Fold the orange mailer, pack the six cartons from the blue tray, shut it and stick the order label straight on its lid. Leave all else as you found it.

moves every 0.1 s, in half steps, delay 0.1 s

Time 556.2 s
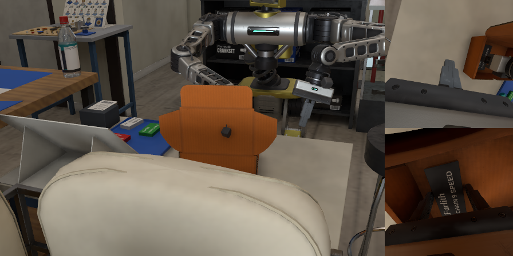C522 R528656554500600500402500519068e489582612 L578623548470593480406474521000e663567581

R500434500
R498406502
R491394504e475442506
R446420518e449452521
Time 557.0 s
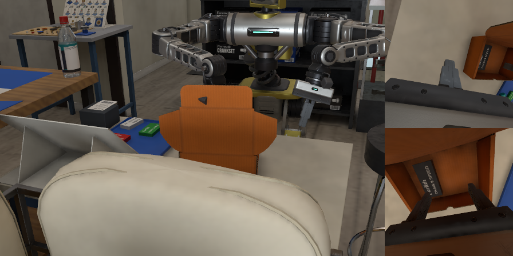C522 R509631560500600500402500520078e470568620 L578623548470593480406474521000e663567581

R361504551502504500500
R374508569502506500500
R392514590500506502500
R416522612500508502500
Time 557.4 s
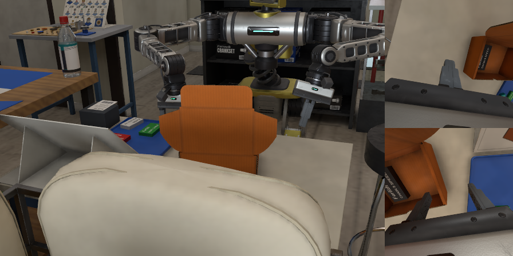C522 R480632572501600500403501524078e453569639 L578623548470593480406474521000e663566581

R439528627500510500500e453502624
R451532635502510500500e464498632
R455530636502510500500
R457532638502510500500
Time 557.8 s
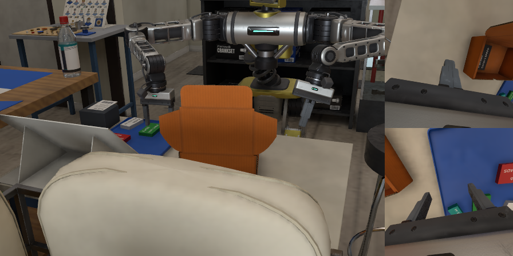C522 R464637598500600499405500530078e443570666 L578623548470593480406474521000e663566581

R459530633500510500500
R464524608500508500500
R475518578502506500500
R487510541
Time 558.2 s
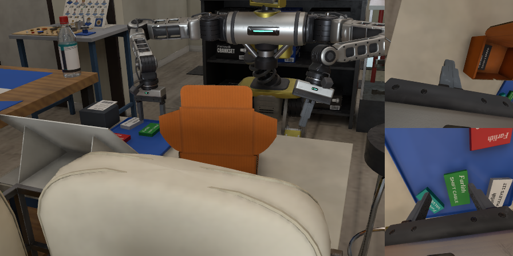C522 R455644625500600499407501537078e443569694 L578623548470593480406474521000e663566581

hold
hold
hold
R500518500
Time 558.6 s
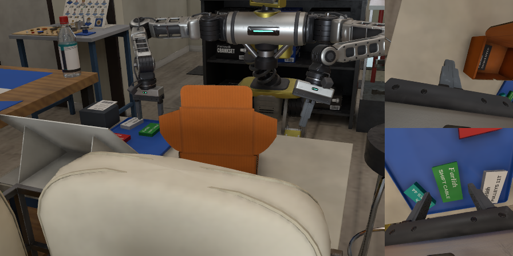C522 R454645631500600500407500538078e444569699 L578623548470593480406474521000e663566581

R498538502
R498548502
R500544500
R500530500
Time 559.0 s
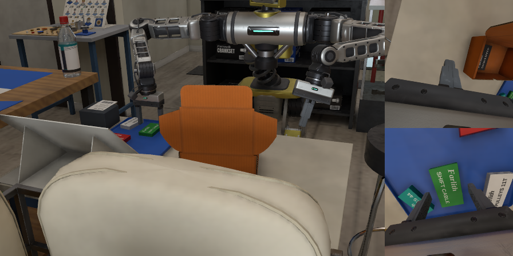C522 R453652631500600500407500538078e444570697 L578623548470593479406474521000e663566581

R500514502
hold
hold
R500500498500500500470
hold
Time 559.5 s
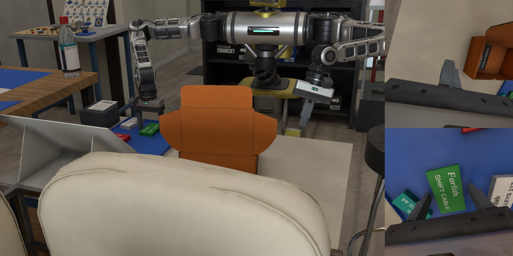C522 R453656631500600500407500538078e443570696 L578623548470593479406474521000e663566581

hold
hold
hold
hold
R500466500500500500492
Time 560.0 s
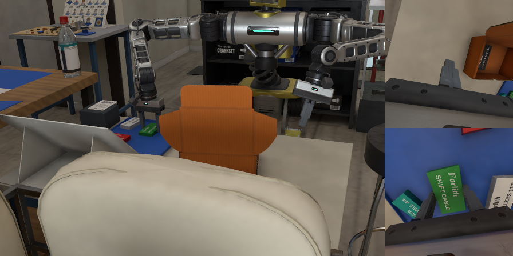C522 R453656631500600500407500538055e443571696 L578623548470593480406474521000e663566581

R503436493
R516430454500498500500
R529440412500494500500
R538456380500492500500e485502381
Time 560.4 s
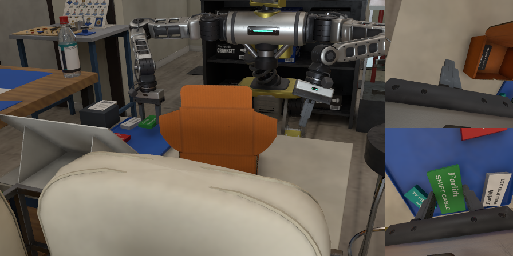C522 R455645627500600499407500537055e443570695 L578623548470593479406474521000e663566581

R543468366500490500500e495494359
R545470362500490500500
R545472362500490500500
R551474365498490500500
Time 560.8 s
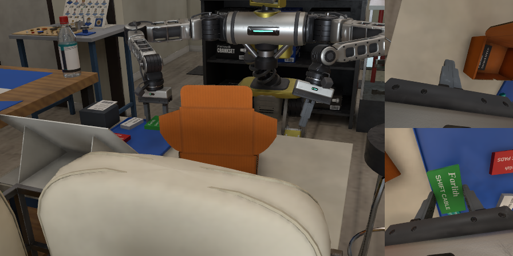C522 R464637599500600500405500531055e442569667 L578623548470593479406474521000e663566581

R562476369498490500500
R586480387498490500500
R607488406498492500500e567494397
R623496427498492500500e573492406
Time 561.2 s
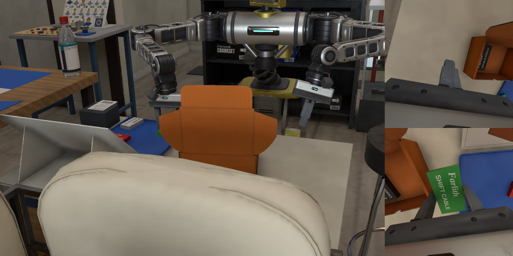C522 R478632572501600501403500524055e453569639 L578623548470593479406474521000e663566581

R624506444498492500500
R587544464
R544580482
R513598496
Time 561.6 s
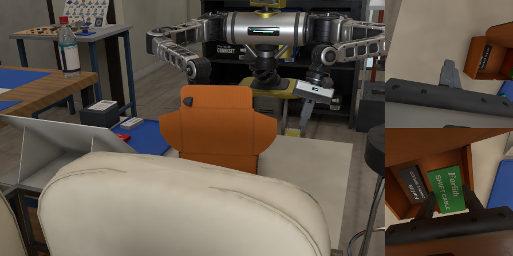C522 R503635559500600500402500519055e468570622 L578623548470593479406474521000e663566581

R502594500
R500572500
R500546500
R498520500
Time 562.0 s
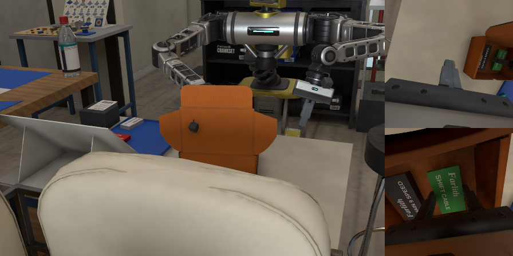C522 R504654558500600500402500519055e472581620 L578623548470593479406474521000e663566581

hold
hold
R500500500500500500510
R500498500500500500513
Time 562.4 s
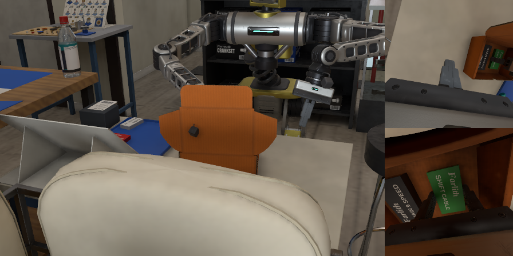C522 R504656558500600500402500519055e473582620 L578623548470593479406474521000e663566581

hold
R500492498
R500470498e494478501
R500442500e490462500
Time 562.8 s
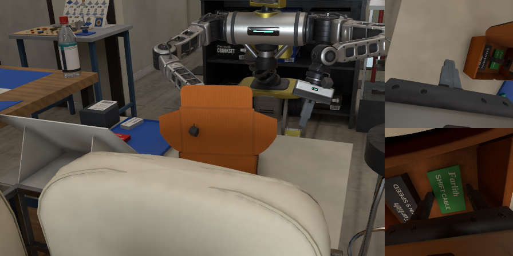C522 R504655558500600500402500519068e473582620 L578623548470593480406474521000e663566581

R500416502
R494402503
R462416515500502500500
R426444531502506500493
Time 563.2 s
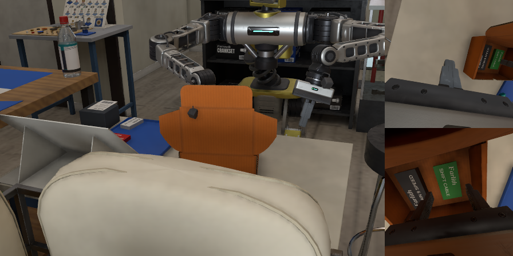C522 R504639558500600499402500519068e469573621 L578623548470593480406474521000e663566581

R398474544502510500500
R385494553500510500500e436492574
R387506571500512500500e436494586
R397510585502512500500e440496598
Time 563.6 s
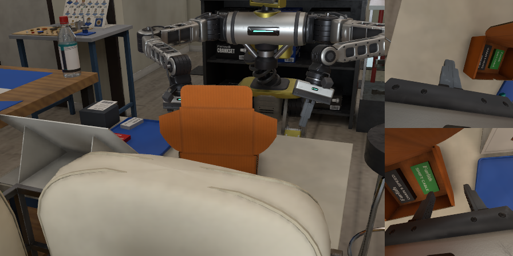C522 R484631567500600499403500525061e457569634 L578623548470593480406474521000e663566581

R414516600502512500500e447500605
R430520612500512502500
R438520619500512502500
R440522618502512500500
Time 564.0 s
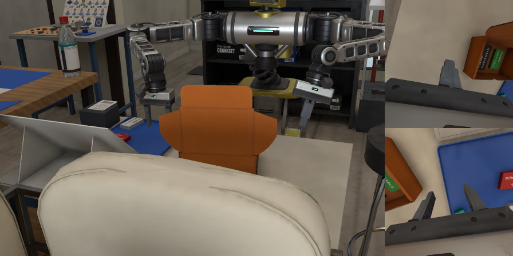C522 R464634588500600499406500534061e445569657 L578623548470593480406474521000e663566581

R440522618502514500500
R440520618502514500500
R440520620500512500500
R440522620500512500500
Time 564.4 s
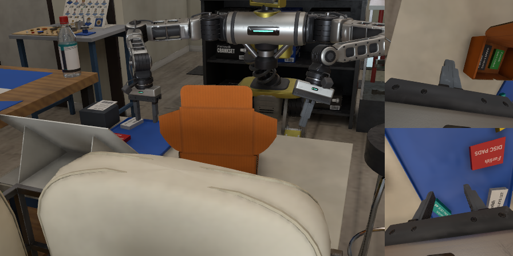C522 R451639614500600500410500543061e442569684 L578623548470593480406474521000e663566581

R440522618502512500500
R443520612502512500500
R455516589500510500500
R469510564500506500500e521498549
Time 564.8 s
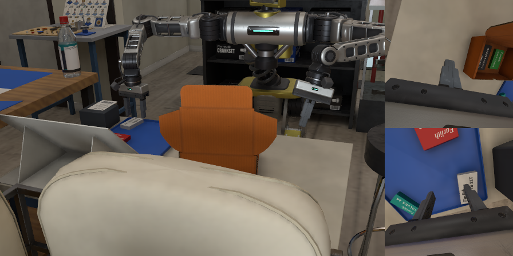C522 R438643640500600500414500551061e447567708 L578623548470593480406474521000e663566581

R484504533e510504525
R494502509
hold
R500500500
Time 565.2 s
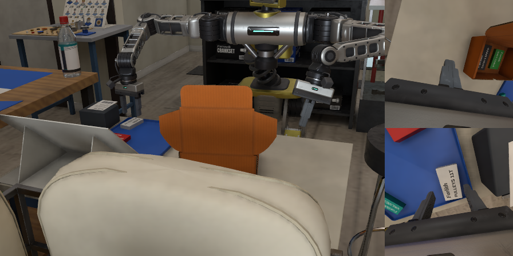C522 R433645648500600499415501553061e450567715 L578623548470593479406474521000e663566581

R502502502500502500503
R506516511500500500500
R512534520
R509546517
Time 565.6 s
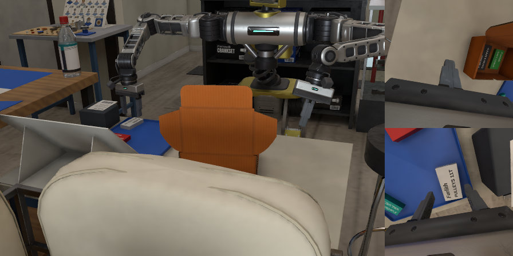C522 R434646649500600500415500553064e451567715 L578623548470593479406474521000e663566581

R503546506
R500532500
R500514500500500500475
R498504502
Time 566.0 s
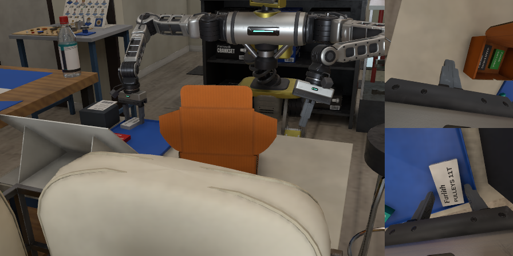C522 R435655651500600500415500553064e450567714 L578623548470593480406474521000e663566581

R496500503
R494500503
hold
R500500500500500500492
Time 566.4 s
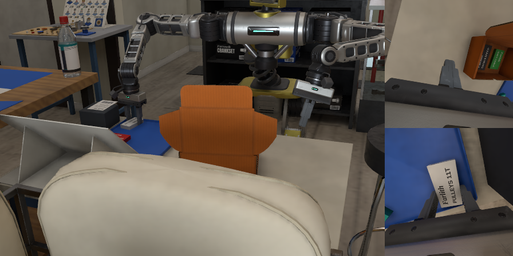C522 R434656652500600500415500553046e450567714 L578623548470593480406474521000e663566581

hold
R500496500
R500472500
R503444493
R518436462500496500500
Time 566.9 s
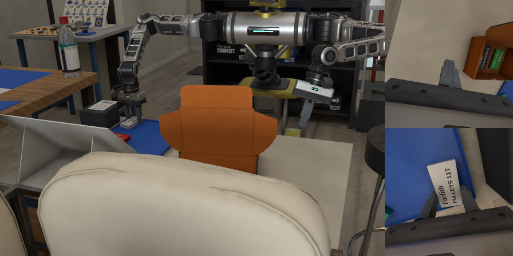C522 R434653652500600500415500553046e450566715 L578623548470593480406474521000e663566581

R536444427502492500500
R549460396502490500500
R556476380500490500500
R557482376500488500500
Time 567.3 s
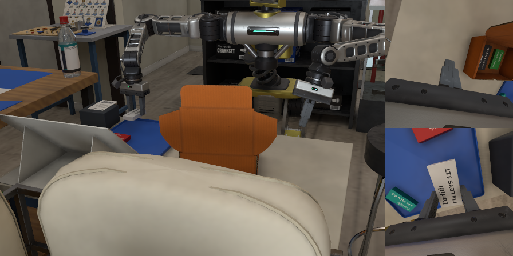C522 R441641638500600500413500549046e447567707 L578623548470593479406474521000e663566581

R557482376500488500500e474506377
R559480376498488500500e486500375
R559480376498488500500e499500370
R557482376500488500500e512502370
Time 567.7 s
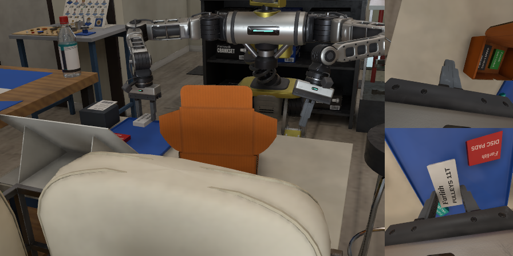C522 R454637611500600500409500541046e441569680 L578623548470593479406474521000e663566581

R559482376500488500500e524500372
R564482379498486500500e535494376
R571484384498486500500
R588486401498488500500
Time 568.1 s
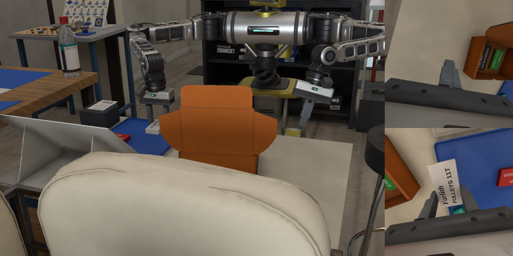C522 R468633584500600501405500532046e447569652 L578623548470593479406474521000e663566581

R610490420498488500500
R622494442498488500500
R622502456498488500500e560498428
R594532471500492498500
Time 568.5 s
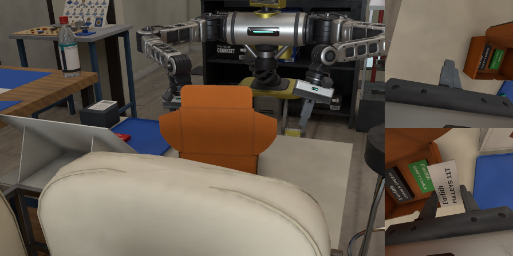C522 R490631566500600500403500523046e459569631 L578623548470593479406474521000e663567581

R560564483500496498500
R527584493
R508584499
R498564500
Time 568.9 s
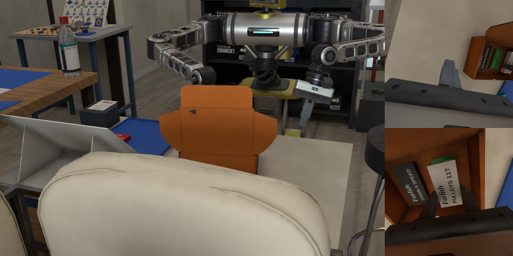C522 R505643562500600500402500519046e468575622 L578623548470593479406474521000e663567581

R498540500
R500518500
hold
hold
